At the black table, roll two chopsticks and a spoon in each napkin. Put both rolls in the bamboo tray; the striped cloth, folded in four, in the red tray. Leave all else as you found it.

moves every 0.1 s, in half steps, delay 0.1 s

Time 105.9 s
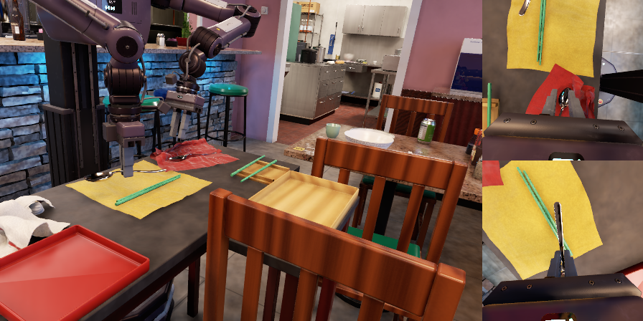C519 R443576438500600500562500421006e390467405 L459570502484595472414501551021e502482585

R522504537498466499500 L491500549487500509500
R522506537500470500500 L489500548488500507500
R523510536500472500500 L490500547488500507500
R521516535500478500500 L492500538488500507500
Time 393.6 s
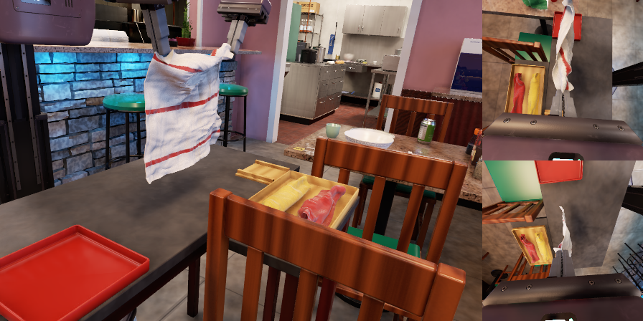C519 R469506409515595527414500551001e386436368 L497505457479591464414500550002e473442548

hold
hold
hold
hold
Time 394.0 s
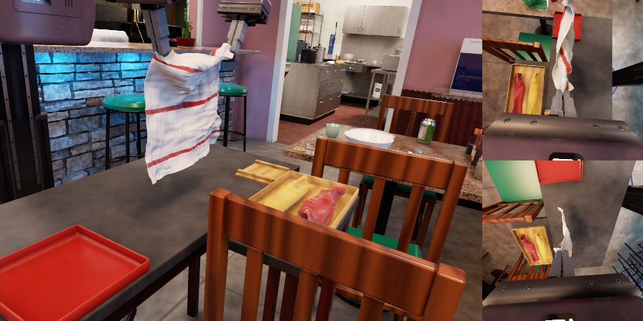C519 R469506409515595527414500551001e386436368 L497505457479591464414500550002e473442548

hold
hold
R496500498 L500500500
R499502497 L503502499
R505508494 L506508496
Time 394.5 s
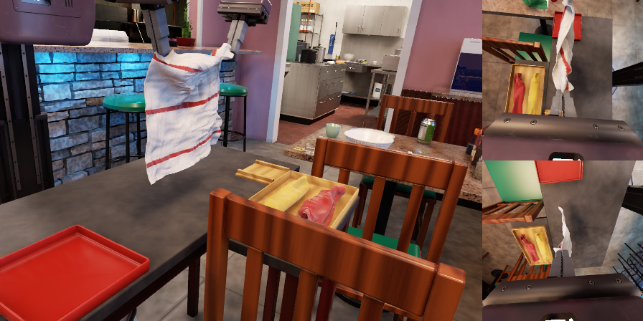C519 R469506409515595527414500550001e386436368 L497505457479591463414500550002e473442548

R510512489 L512512495
R513514487 L516514495
R514516485 L519516494499500497500
R513518487 L520518492
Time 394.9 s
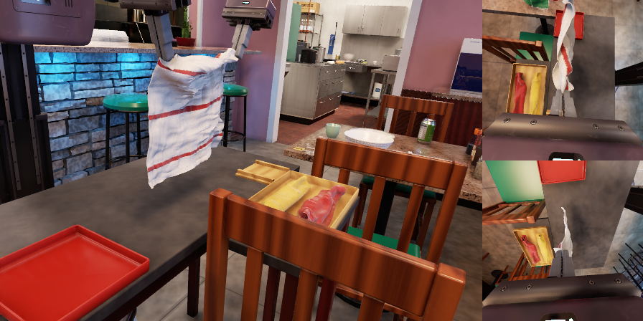C519 R471508407515595527414500551001e387437369 L500508456478591464414500550002e474442546

R513516487 L518516491
R514516485 L517516493
R514516485 L519516494
R512516486 L517516493
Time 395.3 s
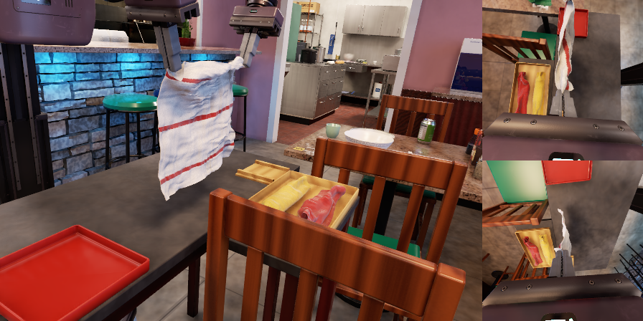C519 R475512403515595527414500550001e390439370 L505512455479591463414501550002e475443543

R511514487 L513514495
R506508492 L508508497
R499502497 L503500499
R496500498 L498498499
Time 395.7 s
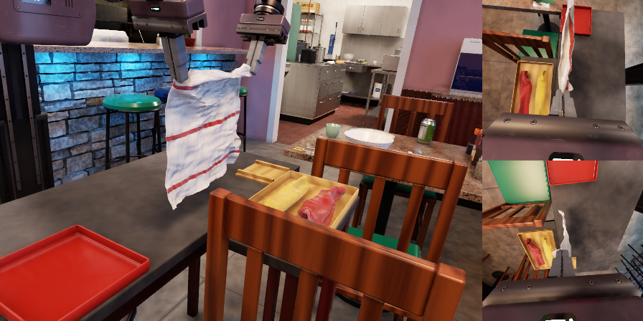C519 R478516401515595527414499550001e393440371 L509516453479591463414501550002e477444540

hold
hold
R497498501
hold
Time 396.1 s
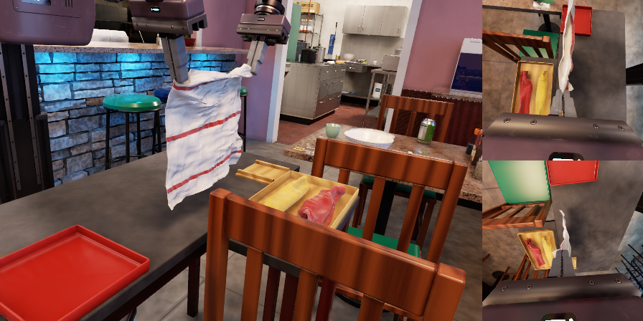C519 R478516401515595527414500551001e393440371 L509515453479591463414501550002e477444539

hold
hold
hold
hold
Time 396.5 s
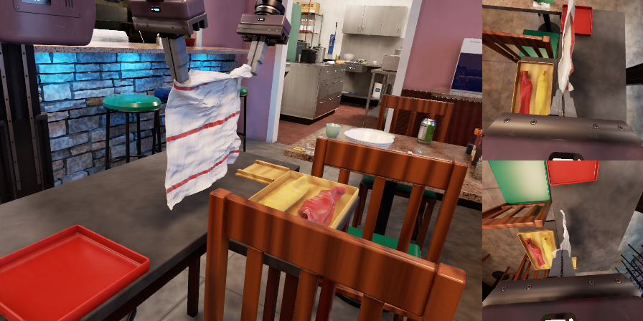C519 R478516401515595527414500551001e393440371 L509516453479591463414501550002e477444539

hold
hold
hold
hold
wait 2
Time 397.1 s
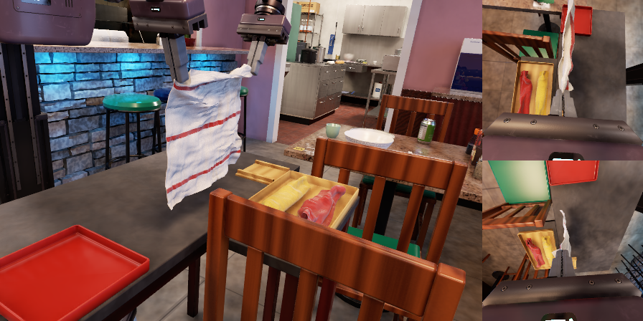C519 R478516401515595527414500551001e393440371 L509515453479591463414501550002e477444539

hold
R496502500 L497502501
R496508500 L495506502
R495518502 L494518504502500501500
R492528503501498498500 L491528505
R488534507 L487534505
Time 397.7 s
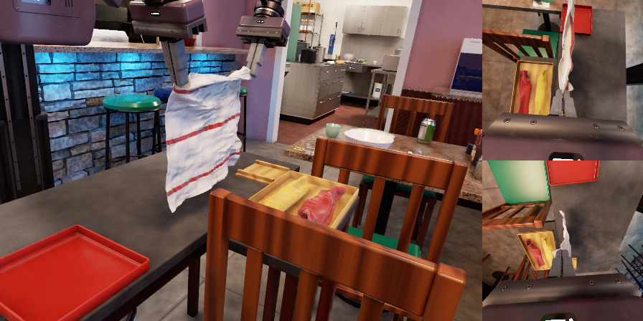C519 R478518401515595527414500551001e393441371 L509518454479591464414500550002e477445539

R482536509e499516493 L482536509
R477534511e495514491 L477536511
R473536514e495516491 L475534514
R471534514 L472530515
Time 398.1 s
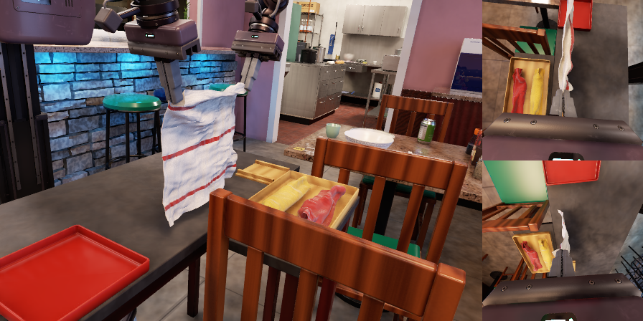C519 R475526403516595527413500550001e391445368 L506526455479591464414500550002e477449542

R471530514 L471530514499500502500
R471528514 L471528514
R471528514 L470528516
R470528516 L470528516
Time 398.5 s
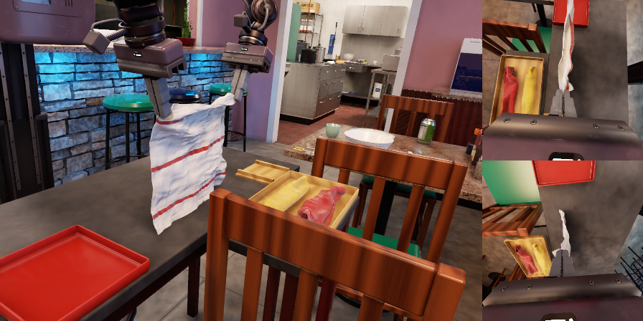C519 R469533406516595527413500550001e388448365 L500533459478591464414499550002e476452547

R470530516 L470528516
R468528515 L470528516
R468528515 L470528516
R470528516 L467528517
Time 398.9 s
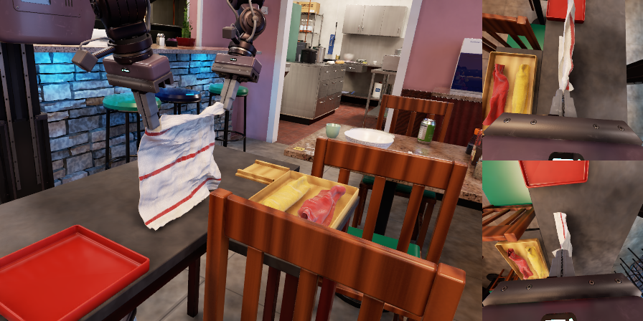C519 R463540410516595527413500550001e386452363 L494540462478591463414500550002e475455552

R470528516 L469528518
R467526517 L470526516
R467526517e494510495 L467526517
R467526517e494508495 L467524517
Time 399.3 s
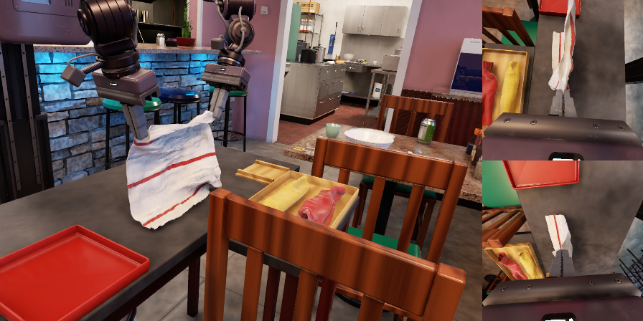C519 R457546414516595527413500550001e383455361 L488546466478591464414499550002e473458557

R468526515 L468524515
R467526517 L467526517e495504506
R467524517 L469526518
R468526515 L470524516
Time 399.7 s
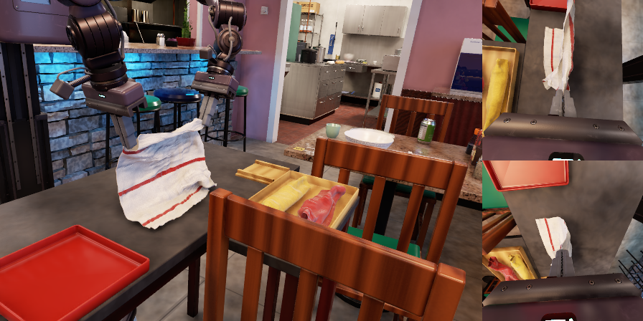C519 R450552417516595527413500550001e382458360 L481552470478591464414499550002e471460561

R468526515 L467526517
R467524517 L467524517
R467526517 L467524517
R470526516 L466524519
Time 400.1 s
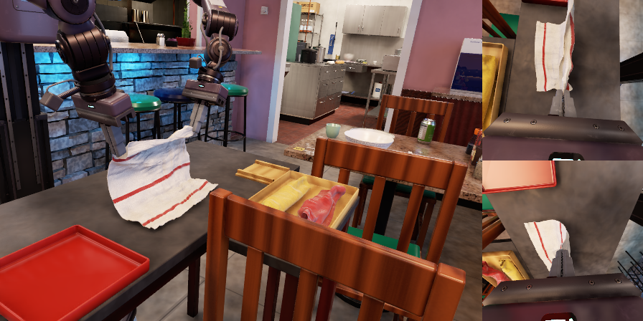C519 R443558421516595527413500550001e380461359 L474558474478591463414500550002e469462564

R467524517 L467526517
R467524517 L469524518
R467526517 L467524517
R467524517e500512500 L467524517
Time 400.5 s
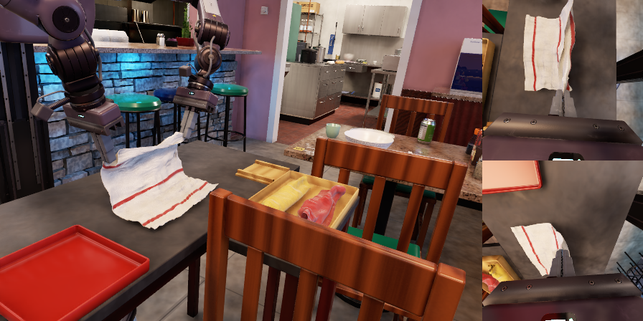C519 R437564425516595527413500550001e379465358 L467564478478591464414499550002e467465567

R467524517e500512500 L466524519
R467524517e501516503 L467522517
R467524517e498516499 L469524518
R468522515e499516502 L470522516
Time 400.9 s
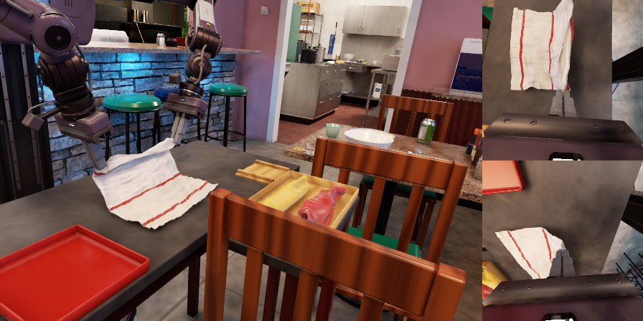C519 R430570429516595527413500550001e379468358 L461569482478591464414499550002e465467570

R473518514 L473518514
R480512508 L482512509e496510503
R488506505 L490506506e496510503
L495502502
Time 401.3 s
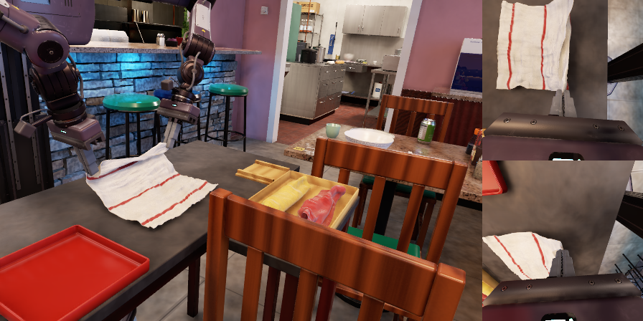C519 R425574432516595527413500550001e378471358 L455574485478591464414500550002e464469572

hold
R498500499
hold
hold
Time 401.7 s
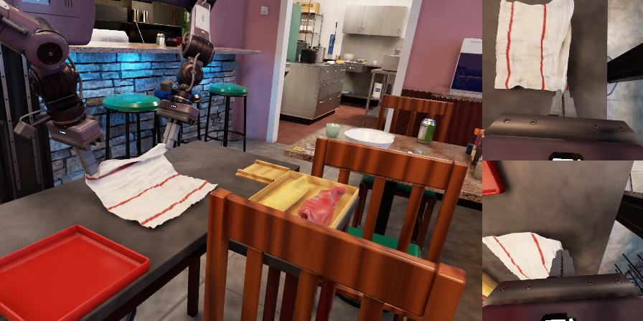C519 R424574432516595527413500550001e378472358 L455574485478591464414499550002e463469572

R501498498 L500496500
R504494496 L503494499
R513488491 L508490493501500498500
R522484486 L514484489501498498500
R529482483 L520482487
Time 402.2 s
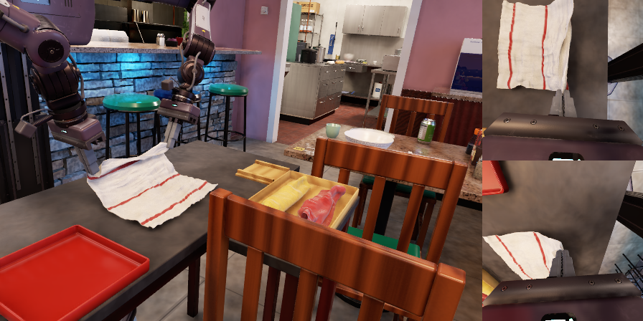C519 R426573431516595527413500550001e378471358 L456573484479591464414500550002e464469572

R531484482499498502500 L523482485500498500500
R533488483 L525486486
R532490480498498499500e516486508 L523492485500496500500
R529492481499496497500 L523494485
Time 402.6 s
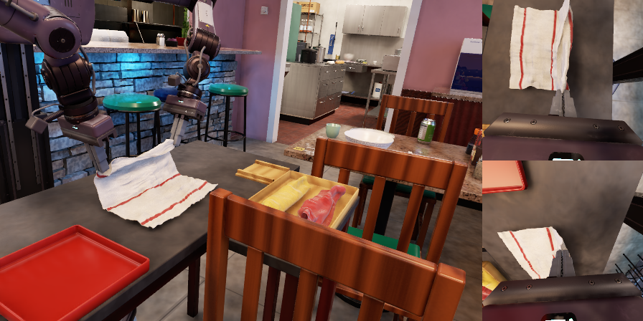C519 R433570427515595527413499549001e380469359 L462570481479591464413500549002e465468570

R529496483 L523496485501496498500
R529498481500498500500 L523496485
R529500481500498500500 L525498486498498499500
R529504481500496500500 L525504486498496499500
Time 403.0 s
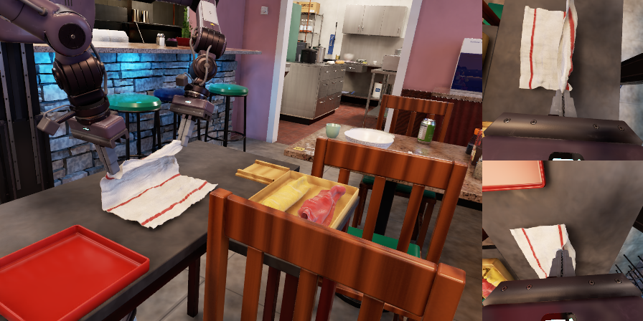C519 R440569423514595527412500547001e382467360 L467569478481591463412500547002e468468567

R529510483 L522510486
R526514484500498500500 L523512485500498500500
R526514484500498500500 L523512485500496500500
R524516483 L523512485
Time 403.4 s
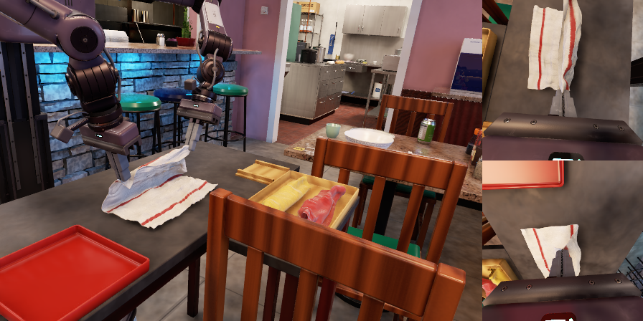C519 R447571420513595528411500545001e385468362 L473571474481591462411500545002e470469563

R523516485501498498500 L522514486501498498500
R521518486 L520518487
R519520485498498499500 L517520488500498500500
R517520488e520504514 L517520488
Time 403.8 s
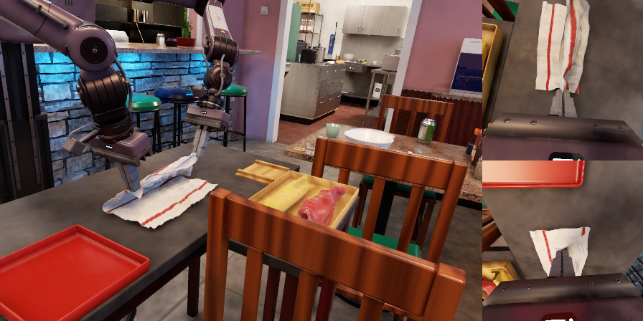C519 R453575416514595528410500543001e388470364 L478575471482591462410500543002e473470558

R516520490 L516520490
R516520490 L515520492
R514522489 L513518491
R513520491 L513518491
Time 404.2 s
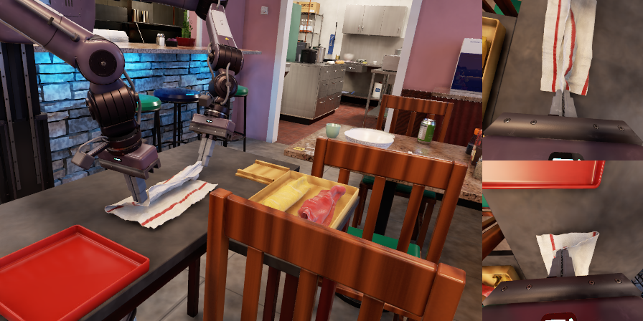C519 R457580414513595528409500543001e392472366 L483580469482591462410500543002e474473553

R510518494 L511520492
R508516493 L507518495
R507514495 L504514496
R504510497 L504508497
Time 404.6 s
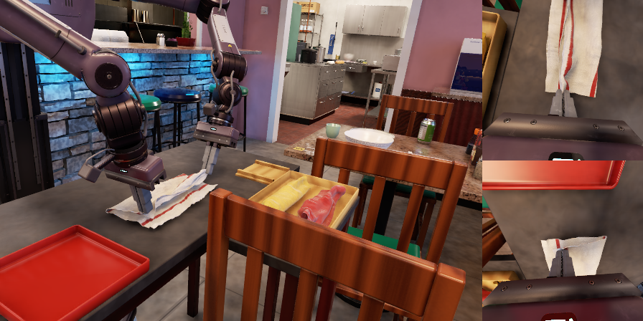C519 R460585412513595528410500543001e394475368 L485584467482591462410500543002e476475550

R499504497 L503504499
R498500499
hold
hold
